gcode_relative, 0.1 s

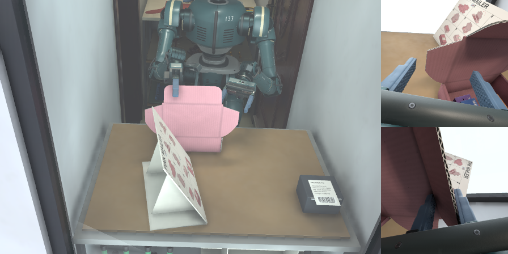R 717 -108 1056, 93 12 -36, 35 4 93, 33. L 648 105 1002, 91 -26 -33, -27 -96 1, 92. Base. Camera 1918 48 1769, -82 -7 -57, -11 99 4

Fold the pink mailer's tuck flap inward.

T1 G91 G1 X-1.6 Y-0.2 Z-2.1 A0.5 B-3.6 C0.0 S25.8
